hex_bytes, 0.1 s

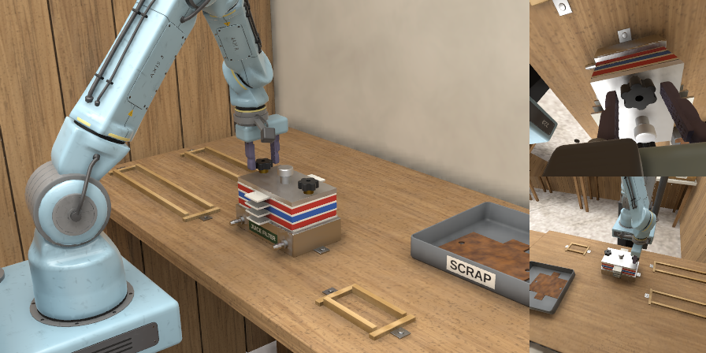R -47 496 1419, 1 100 0, 83 -1 56, 47. Base. Camera 634, -2 35 94, 100 5 0

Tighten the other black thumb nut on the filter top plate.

7C58058047FE80357B585800800800
